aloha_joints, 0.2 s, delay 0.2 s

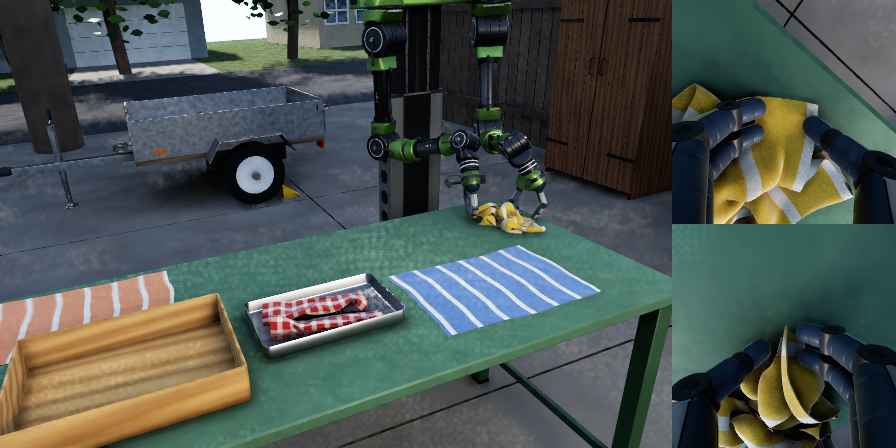R joints -24 -7 112 -24 -77 -127, 451 -87 32, 0 14 -99, -89 45 6, 21, tips 0 -19 146, 12 19 147, -12 19 147. L joints -25 7 95 -32 -81 -123, 524 74 21, -3 -2 -100, 84 54 -3, 30, tips 0 24 145, 12 -23 147, -12 -23 147. Torso joints 638. Base. Camera 1743 -1084 673, -86 33 -39, 38 92 -5
[-0.436, 0.130, 1.653, -0.560, -1.412, -2.145, 0.24, 0.000, 0.024, 0.145, 0.012, -0.023, 0.147, -0.012, -0.023, 0.147, -0.415, -0.114, 1.958, -0.422, -1.347, -2.225, 0.17, 0.000, -0.019, 0.146, 0.012, 0.019, 0.147, -0.012, 0.019, 0.147, 0.638, 0.000, 0.000, 0.000]

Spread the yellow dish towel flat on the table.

[-0.435, 0.130, 1.630, -0.562, -1.392, -2.134, 0.24, 0.000, 0.025, 0.145, 0.012, -0.023, 0.147, -0.012, -0.023, 0.147, -0.415, -0.117, 1.939, -0.424, -1.327, -2.216, 0.17, 0.000, -0.020, 0.146, 0.012, 0.019, 0.147, -0.012, 0.019, 0.147, 0.637, 0.000, 0.000, 0.000]
